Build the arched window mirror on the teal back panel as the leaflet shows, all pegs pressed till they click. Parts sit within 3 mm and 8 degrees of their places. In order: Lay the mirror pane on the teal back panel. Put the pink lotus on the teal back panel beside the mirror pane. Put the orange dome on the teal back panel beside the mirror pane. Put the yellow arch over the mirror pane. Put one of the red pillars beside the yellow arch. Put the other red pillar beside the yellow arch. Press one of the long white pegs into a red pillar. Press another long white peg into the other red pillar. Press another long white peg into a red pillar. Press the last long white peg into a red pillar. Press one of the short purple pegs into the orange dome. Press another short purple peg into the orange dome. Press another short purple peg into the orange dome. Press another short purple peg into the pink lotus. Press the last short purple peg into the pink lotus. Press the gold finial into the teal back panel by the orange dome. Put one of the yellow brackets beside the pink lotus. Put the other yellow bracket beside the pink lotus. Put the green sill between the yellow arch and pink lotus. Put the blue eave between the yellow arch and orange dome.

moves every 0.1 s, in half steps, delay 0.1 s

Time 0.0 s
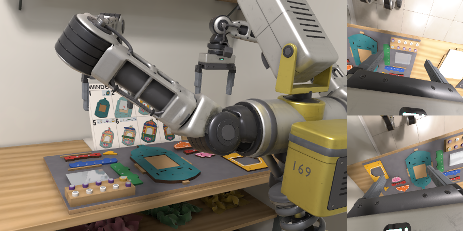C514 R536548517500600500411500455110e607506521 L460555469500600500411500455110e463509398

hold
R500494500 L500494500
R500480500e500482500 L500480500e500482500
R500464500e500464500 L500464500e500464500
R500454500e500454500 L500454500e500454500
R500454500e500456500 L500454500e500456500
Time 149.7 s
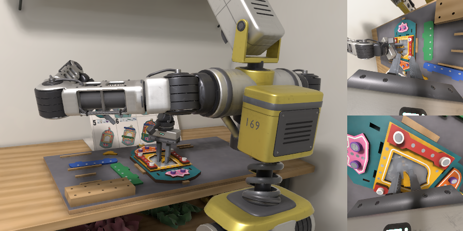C514 R498621543500600500408500538013e565546564 L459577524569571512430570487024e433545446

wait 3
R500498500
R500484500
R500464500501498503500 L502500501
R502440501501494507500 L512500507
R504426500503486514500 L530500517
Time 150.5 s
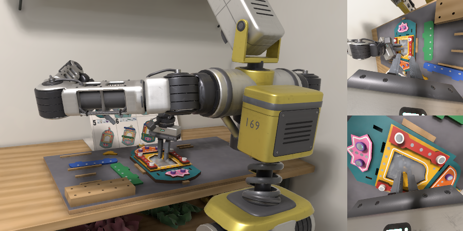C514 R499614543498600500407498537013e566542565 L459577524569571512430570487024e433545446

R510436496508472529500 L558500532
R516454492510458543500 L582500547e504502543
R520466489511450552500 L598500556e507502557
R520468489511446557500 L602504557e511506563
R521470485511446557500 L599518549e514512560
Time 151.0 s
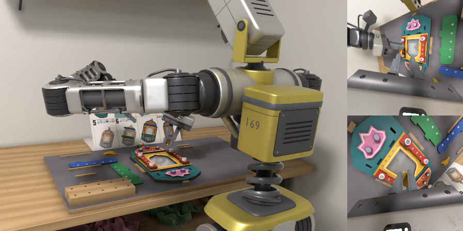C514 R503601541458591501409458499013e588538574 L481578537569571512430570487024e434547459

R521470485511450552500 L590528539
R519476486509462541500 L568536524
R513484490508472529500 L545534512
R507490494503482519500 L524524505
R503494497501490509500 L514514502
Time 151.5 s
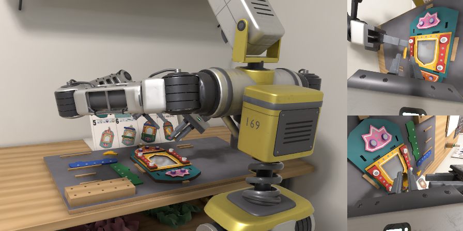C514 R507595538432573489433433469013e607542575 L497585543569571512430570487024e437550467

hold
L500502500
hold
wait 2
L510510502
L520520504
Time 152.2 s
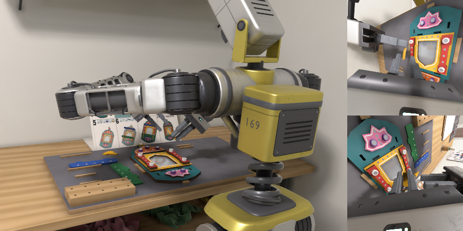C514 R507595538431571487435431467013e609542575 L498587543569571512430570487024e437552468

L529526503501500498500
L529526503503498499500
L523522503
L514514502
hold
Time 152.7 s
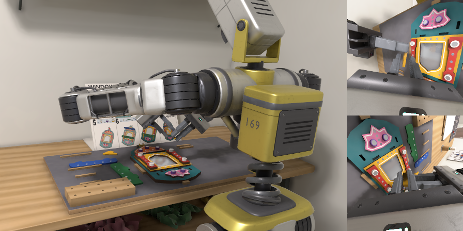C514 R507595538431571487435431467013e609542575 L505593544569571514431571488024e439555470

L502502501500500500476
hold
hold
hold
R500500500501500503513
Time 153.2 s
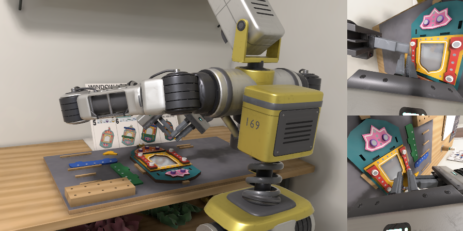C514 R507595538431571487435431467013e609542575 L505593544570571514431571488005e439555470

hold
R500500500500500500500
R500500500
R502498501
R512490503
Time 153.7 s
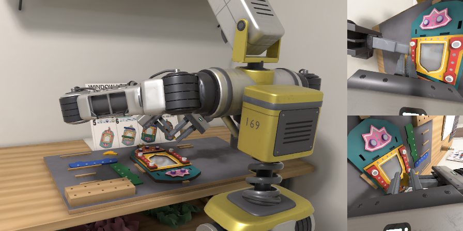C514 R507595538430571488436431467026e610542575 L505593544569571514431571488005e439555470

R524476505
R543462517498502499500
R556454532497504497497 L501500498
R565460557497508492500 L509504495496496509500
R567470579496512488500e576462473 L519508491493492523500
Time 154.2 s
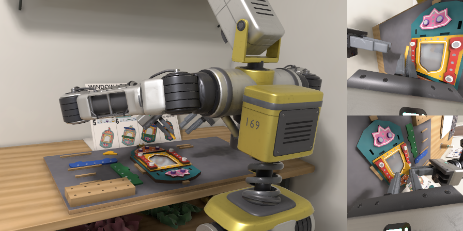C514 R519585545432572489433432470023e625535572 L505593544568572514429569486005e439554470

R568474593495514485500 L537516483485486541500
R569474595495514487500 L549520475479480556500
R571476596493514486500 L555522471476476564500e544436598
R569476595493514484500 L555520471475474566500
R567476590495514485500 L552518469475474566500
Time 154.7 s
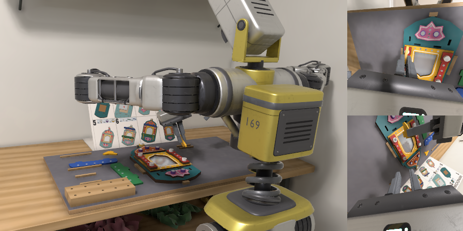C514 R537578571441580493421441483023e641531564 L518599537523597505410523463005e448540491

R561476583496512488500 L546520471478476558500
R549482565496510490500e513488490 L531536478485484541500
R533488546497508492500 L515552485491490522500
R519492527 L502556490496496509500
R511496515499502497500 L496552494
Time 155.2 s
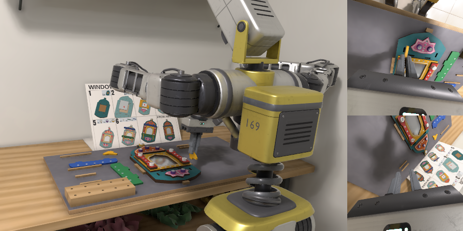C514 R548574586447584495416446492023e645529562 L525608532490599494414488450005e465538507

L497538497
L498524499e502504501
R500502500 L500510500e500498500
hold
L500500500
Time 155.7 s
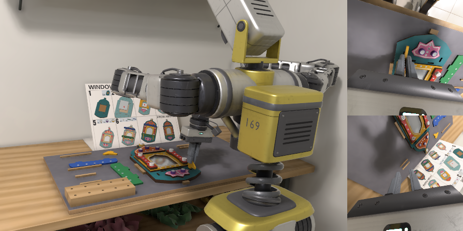C514 R550574587447585495416447492023e645529562 L525615532489599494414488451005e466542507

hold
hold
L500504500500498500500
L501506498
L501506498
L502504501
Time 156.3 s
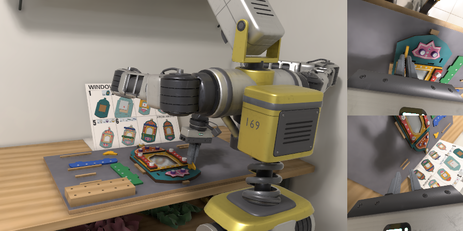C514 R549574587447585495416447492023e645529562 L524616531489599494414488450005e466543507

L504504502
L506504502
L505504504
L505504504501500498500
L504506502502500494500
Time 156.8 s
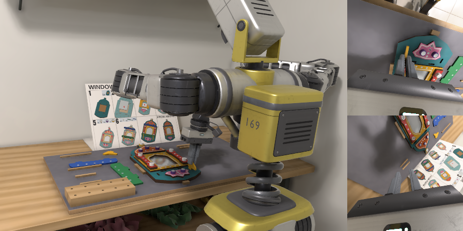C514 R549574587447585495416447492023e645529562 L525616532489599493414487450005e467543507

L503504499506500490500
L501506498509500484500
L497508497509500484500
L496510498506500490500
L496510498
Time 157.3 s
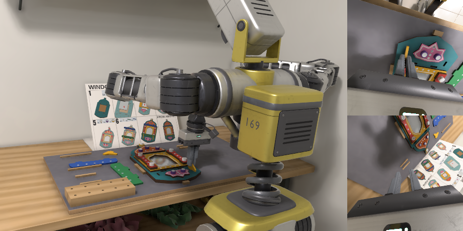C514 R549574587447585495416447492023e645529562 L525618531499600500414499449005e461545503

hold
L498508499500500500500
hold
hold
L498504499
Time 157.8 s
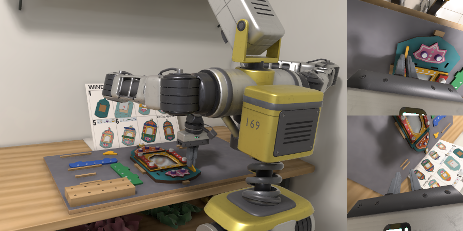C514 R550574587447585495416447492023e645529562 L524618531500600500414500449005e460545502

L498502499499500502511
hold
L498502499500500500500
L500500500
L500496500
L500482500
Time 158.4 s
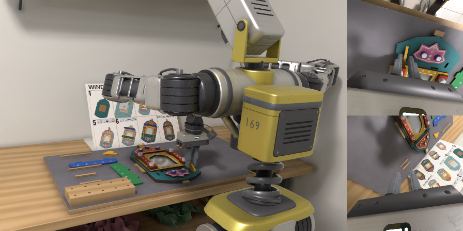C514 R549574587447585495416447492023e645529562 L524618531500600500414500449016e460545502

L497466501
L487450505500504500500
L473444513500510500500
L445460523500520500500
L419482534498530499540
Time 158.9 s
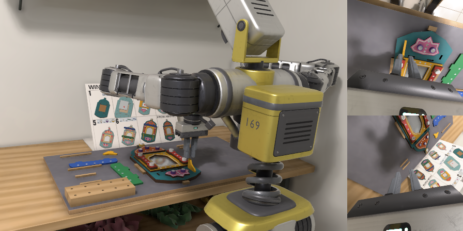C514 R550574587447585495416447492023e645529562 L521608533500600500412500452016e458540501

L403496540497536501540e461486462
L397500544499538502540e467486465
L396500544500538500500
L396500544500538500500
L396500544500538500500
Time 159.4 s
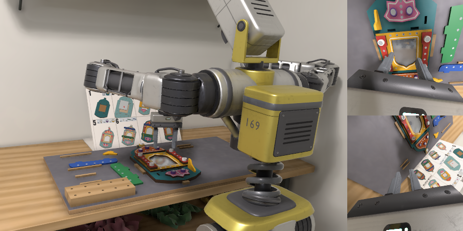C514 R550574587447585495416447492023e645529562 L494606544500600499401500485058e447537490

R500500500 L397500546500540500500
L397502546500540500500
L396500544502538501500
L396500544502538501500e505500509
L398502543499538502500
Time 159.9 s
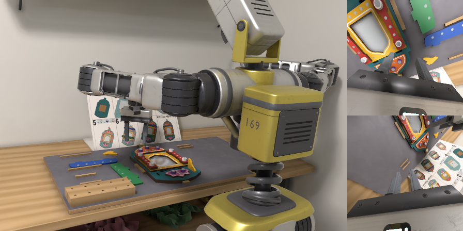C514 R549574587447585495416447492023e645529562 L465606556501600500402501520058e446538488

L413512538499534502500
L431524530502528501500
L460538518502518501500
L482548508
L496540505
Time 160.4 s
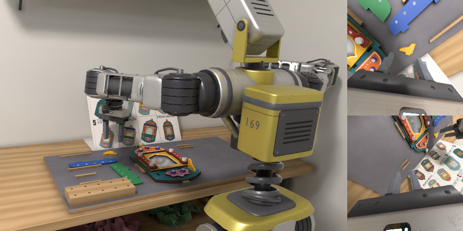C514 R549574587447585495416447492023e645529562 L447612563501600499410501543058e450544493

L499522502
L502508501
hold
hold
hold
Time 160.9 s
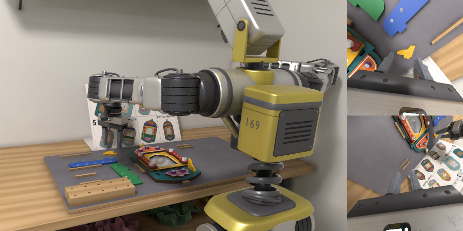C514 R549574587447585495416447492023e645529562 L447616564500600500410500543058e451546493

hold
L500510500
L501522498500502500500
L501532498
L501532498
L503524499
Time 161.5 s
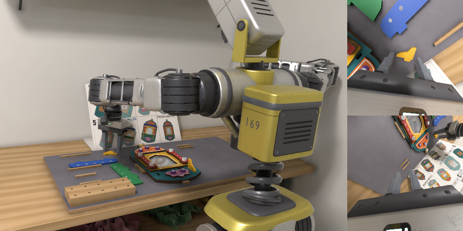C514 R549574587447585495416447492023e645529562 L447622563500600499410500544058e452549494

L500512500
L500504500
L500502500500502500460
L500502500500502500460
L500500500500500500460
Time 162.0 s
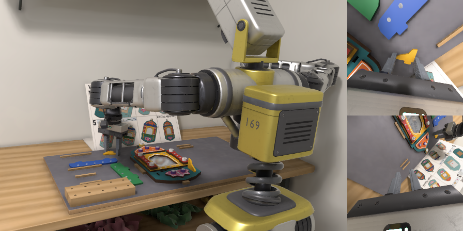C514 R549574587447585495416447492023e645529562 L447624563500600500410500544045e452550494

L500500500500500500490
L500498500500500500490
L500482500500500500490
L500460500500498500500e491472496
L505432498499494497500e486458492
L513420495496488494500e488458493
L531434487493470486500e490472494
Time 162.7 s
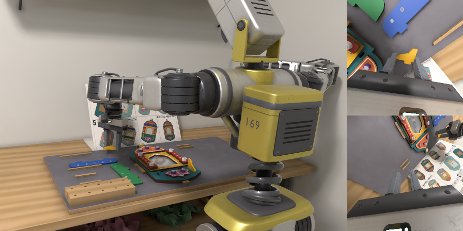C514 R549574587447585495416447492023e645529562 L448616563500600500410500543045e451545493

L550460479488450476500e490488487
L563478474484436470500e488502482
R499500497 L567486474483430467500e484508476
R489500485 L570488472481428468500e482510475
R476500469 L570488472476428469500e483514473
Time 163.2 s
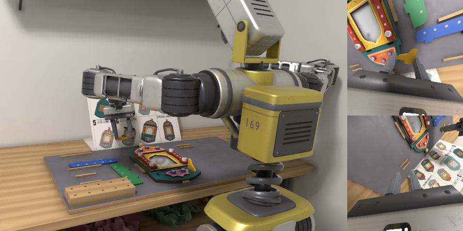C514 R549574587447585495416447492023e644529562 L463605557527596495404526490045e446542488

R456500439 L572488473470432468500e486514475
R438500414 L572486473466434467500e486514475
R427500399 L570484472464434468500e486514477
R424500395 L570484472461436469500e485516472
R425500393 L570484472457438467500e485516468
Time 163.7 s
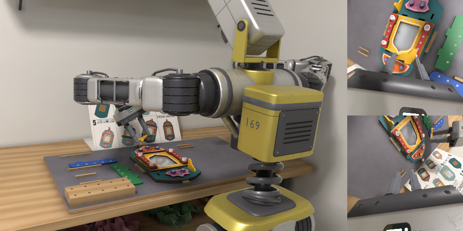C514 R537574570447585495415447492023e637526566 L480601551554584495435538434045e443545482

R424502395 L569484474455440467500e486516471
R423514408 L566484475455444467500
R427530425 L561486478457448467500
R444542451 L551488482464456472500
R460544477 L538490487472466480500
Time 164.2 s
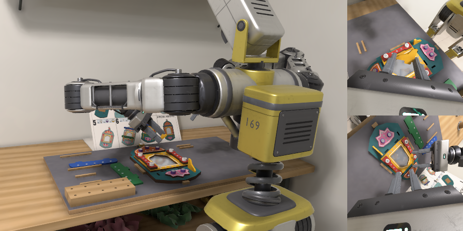C514 R515578542448585495415447492023e608521573 L499597544580560502494512401045e439550472

R476534495 L525492493482480486500
R487520499 L512496496490490492500
L505498498
hold
R499500502 L500500500500500500500
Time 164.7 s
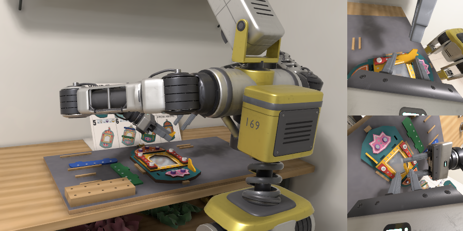C514 R510584541447585495416447492023e603523574 L504595542585553507508500400045e438551470

hold
R500500500
hold
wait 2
R492512499
R484524498
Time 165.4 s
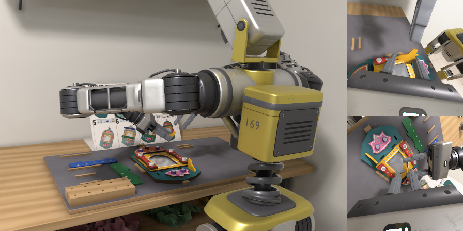C514 R510585541447585495416447492023e603524574 L504595542585553507509500400045e438552470

R478534495
R477536497499502502500
R484528498
R490516498
hold
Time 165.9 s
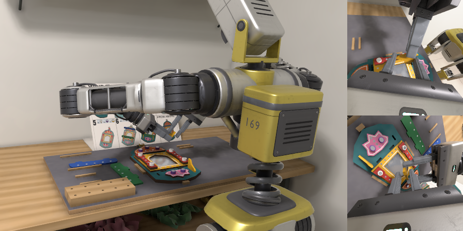C514 R505592540447584495416446493023e597529574 L504595542585553507509500400045e438551470

R498502499500500500477
hold
hold
hold
L500500500499500502513
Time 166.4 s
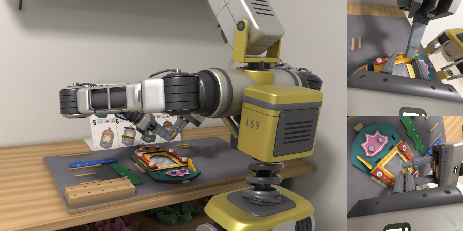C514 R505593540447584495416446493005e596529575 L504595542585553507509500400045e438551470

hold
L500500500500500500500
hold
L497500501
L486492498
